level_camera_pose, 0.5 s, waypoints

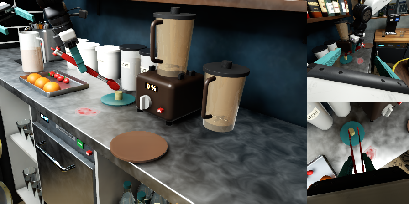R -250 258 962, 32 94 14, 40 0 -92, 31. L -502 124 1056, 86 24 -44, -50 32 -80, 110. Camera 1343, 1 37 93, 100 -4 0
R437565490532594514540500408031 L375531514586524456450532420110

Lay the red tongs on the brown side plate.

R438564468536593508523500403031 L374531514586524456450532420110
